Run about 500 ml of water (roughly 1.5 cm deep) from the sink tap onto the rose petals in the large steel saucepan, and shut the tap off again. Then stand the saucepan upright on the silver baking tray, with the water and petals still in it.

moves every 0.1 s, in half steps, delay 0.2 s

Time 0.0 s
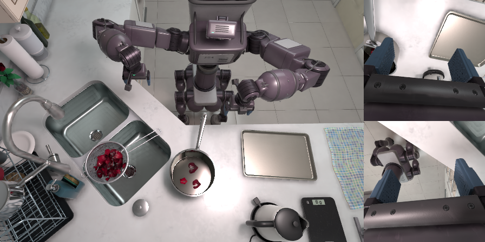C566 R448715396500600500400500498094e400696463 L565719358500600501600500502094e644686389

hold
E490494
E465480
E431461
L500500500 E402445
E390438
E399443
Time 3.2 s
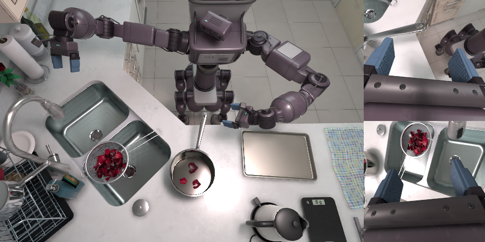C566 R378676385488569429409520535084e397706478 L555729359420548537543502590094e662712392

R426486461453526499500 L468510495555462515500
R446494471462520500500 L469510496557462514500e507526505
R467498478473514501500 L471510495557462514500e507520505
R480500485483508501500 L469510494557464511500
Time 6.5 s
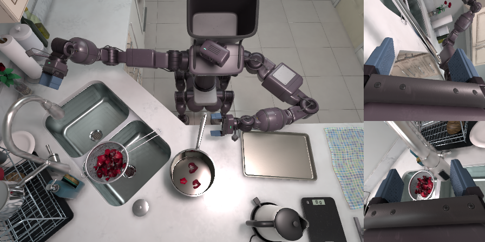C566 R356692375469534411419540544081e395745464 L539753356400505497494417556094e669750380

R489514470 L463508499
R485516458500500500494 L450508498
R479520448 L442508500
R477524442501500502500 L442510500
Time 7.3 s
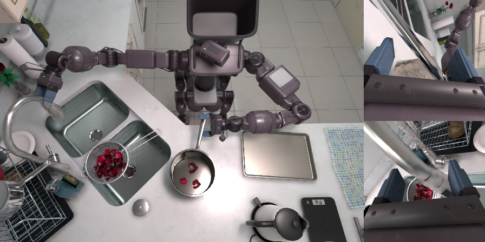C566 R350698360469534411419539544075e395741458 L523755356400505497494417556094e656749371

R558502477500516500500 L500502500474500500500
R564500478500516500500 L502502499474500500500
R561500474500516500500 L502500499476500499500
R562502472500516500500 L502502499479502499500
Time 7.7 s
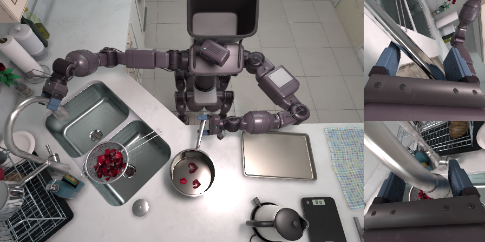C566 R358699353462535414423539550075e395739457 L522755356400505497494426567075e653748369

R561500467500516500500 L500496497483502501500
R560500466500516500500 L500488497488500501500
R556498464498516501500 L498474501
R551500462500518500500 L501466502
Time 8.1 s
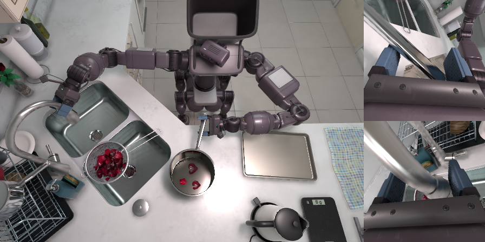C566 R370700347452535419429539559075e395737455 L522756356400506498495432573077e654748369

R549500456500516500500 L501458502
R548500452500516500500 L500454500
R546500448500516500500 L498450501
R542500447500516500500 L498450501
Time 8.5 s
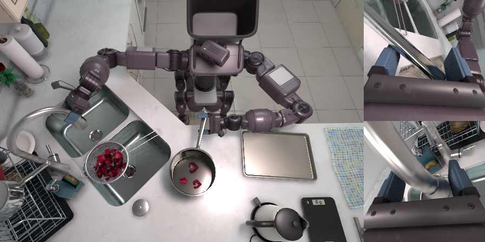C566 R380700339443534426437539567075e397731448 L522750356400507498494430571077e654742369

R538502445500516500500 L501456502
R532502444500516500500 L500464500
R528502448500516500500 L500474500
R522500454500514500500 L500482500
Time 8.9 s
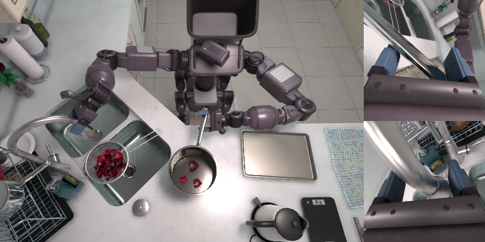C566 R388700328434534433445539574075e401723438 L522741356400507498494430571077e654734370

R517500466
R511500479500504500500
R504500492
hold
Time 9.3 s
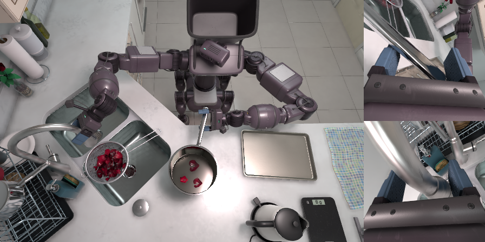C566 R393700320429534438451539578075e406716428 L522738356400507498494430572077e654732370

hold
hold
R508496507 L494496502487502503500
R518492516499502498505 L487496506487504503500
R535482531 L473494508487508503500
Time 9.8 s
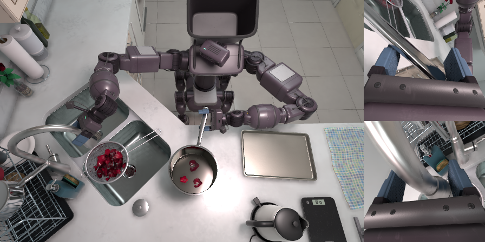C566 R393700319429534439451539578075e407715427 L522738356400507498494430572077e654732370

R547476544499500498508 L463494511487512503500
R548480564498500497500 L447496517488516504500
R532498576495502494496 L435496518488520504500
R488526576492504486500 L422498521488522504507
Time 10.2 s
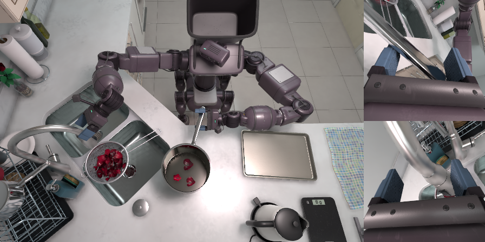C566 R399697324429534439452540578082e406716428 L517738357400507503498431572077e649734368

R446550563488506481490 L416494520487522503500
R418568557487506477500e468560576 L411496519487520503500
R415568554487506477495 L411494519488520504500
R419566556488506479500 L412496518488518507500
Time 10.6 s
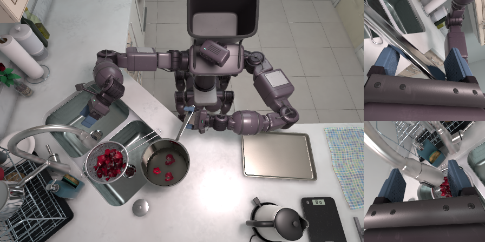C566 R396702340431537438458549576073e400724438 L500738361403506522512430571078e634741361

R422568553487506480495 L414496517489518506500
R420570553487506480500 L412498514489516506500
R418566552485506478495 L411494517489518506500
R418566534485506478500 L412494518488516507500
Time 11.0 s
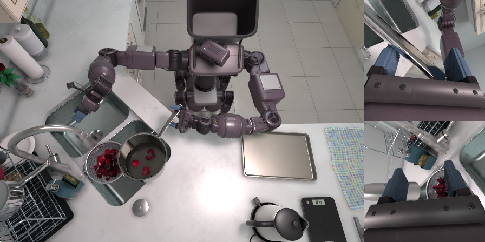C566 R380716350434542437470562573063e396736453 L482738365408506538523430568078e613746358

R417570512485506478495 L414494517489516506500
R418570480488506479500 L419496513491514507500
R427562459488504481500 L429496510491512507500
R454538465491502489500 L457496506e451492513
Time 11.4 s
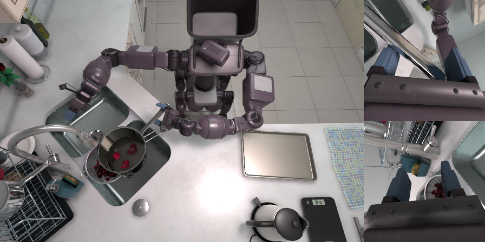C566 R365728356438545436481571568053e395747463 L467738368413506549532431565078e591748360

R484514487496502495500e499490493 Le487476503
R503496500 L503492500e508470497
L504492502490500510500e508472497
R496504495500500500496 L497496502e500478500
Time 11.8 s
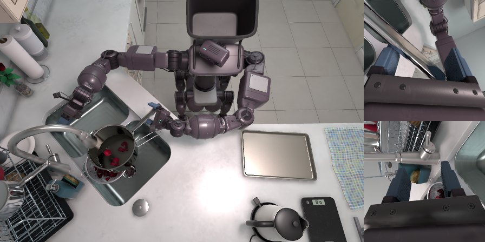C566 R355737350440547435490576564053e395747460 L457738369416507554535430563078e580746362

R470526475497502492500 L483498501492504509500e479488506
R449540458492502486500 L474494505491504507500e467486513
R457536468491502489500 L476494509e470484511
R480516485 L487496503490502510500e487478506
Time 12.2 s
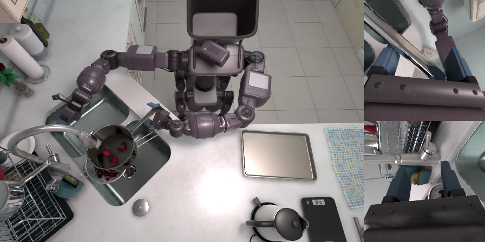C566 R352740347441548435493577563053e395746459 L455738369417506555536430562078e579740363

Le501470502
R504494502500500500500 L504492499e504466502
Le502470503
Le498472504
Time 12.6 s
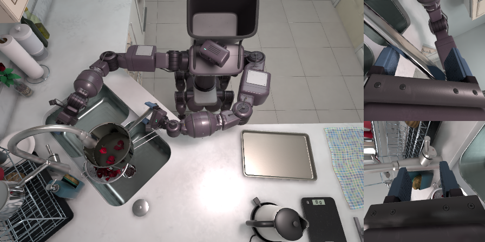C566 R348743343443548433496580560049e395745455 L453737369418506557537431562078e575734364

R486514486498502494495 L498496501
R457536462493504488500 L492494503492500509500e489492506
R441552447489504483492 L490494503490502510500
R439552449490504485500
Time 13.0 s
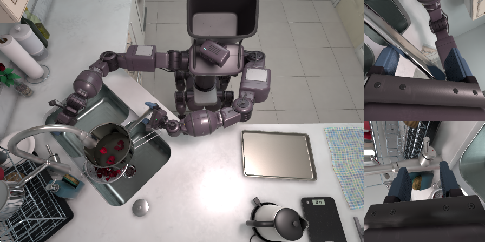C566 R346745342443549434499580560049e395744455 L453737370418507556537430562078e574728366

R453540463491502489500
R470522475494502492500
R484510490
R493502495 L500496503492502509500
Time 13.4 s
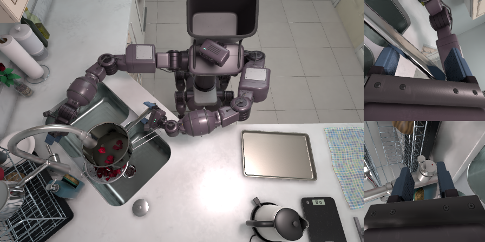C566 R335755332446550432508583555041e397737443 L451738370418506557537431561078e572727367

L501496502
hold
hold
hold
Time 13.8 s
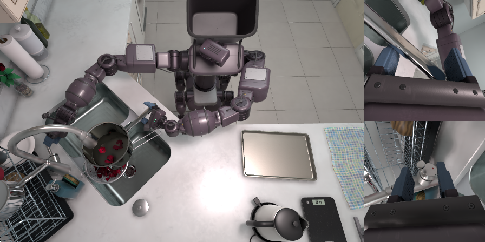C566 R333756331447550432509584554041e398735440 L451738370419507558537430561078e572727367

hold
R501498502
R502498503
hold
hold
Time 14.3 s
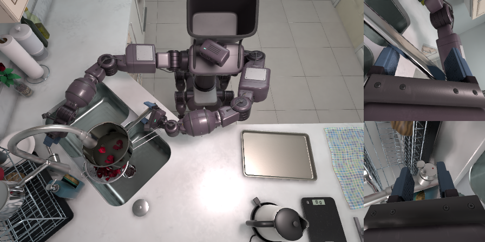C566 R333756331447550432509584554041e398735440 L452738370419507558537430561078e572727367

hold
R496500495
R493502491499500498497
R489506486
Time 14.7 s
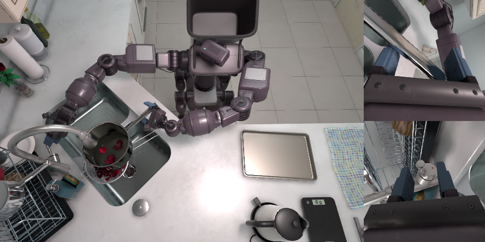C566 R333756331447550432509584554041e397735441 L452738370419507558537430561078e572727367

R486512483
R484510482e529436446
R484504487e534434443
R486504488
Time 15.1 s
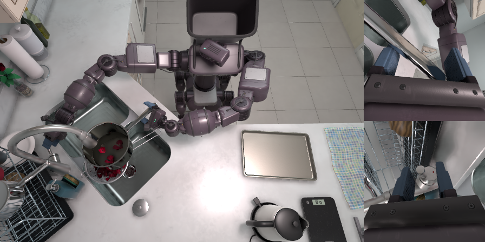C566 R331758328447550431510584554038e399730435 L451738370418507558537430561078e572727367

R487504487
R489508486500500500497
R492508486
R491508489500500500478
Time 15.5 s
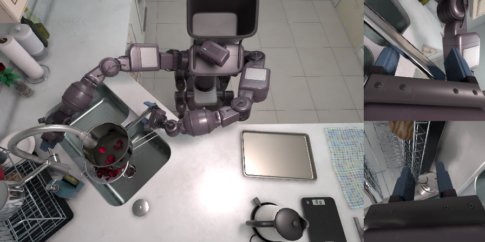C566 R328759325447550431509584554035e406720424 L451738370418507558537430561078e572727366

R495504494
R496500498
hold
hold
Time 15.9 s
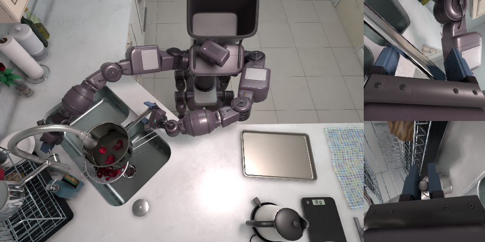C566 R326761323447550431509584554015e408723419 L452737370419507558537430561078e573727366

hold
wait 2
R500496500511500507500
R500492497524500514500
R502488496532500518500
